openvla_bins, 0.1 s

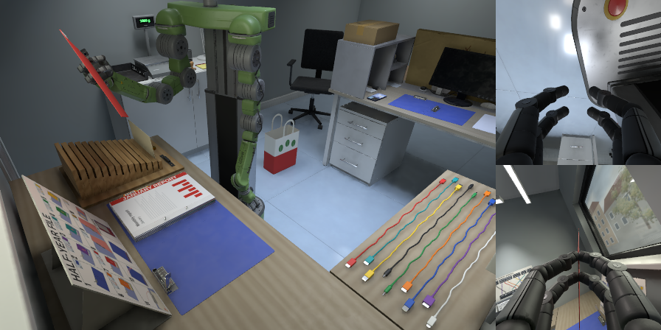R -486 -309 961, 31 13 -94, -81 55 -19, 0, tips 19 -5 146, 18 6 146, -18 5 146, -18 -5 145. L 22 241 1767, 25 65 71, -71 -38 59, 29, tips 18 23 146, 18 -22 147, -18 -22 147, -18 22 147. Base. Camera 1576, 1 -84 -55

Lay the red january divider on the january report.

144 134 119 125 140 121 0 128 128 128 128 128 128 128 128 128 128 128 128 128 128 128 128 128 128 59 128 128 128 128 128 128 128 128 128 128 128 128 128 128 128
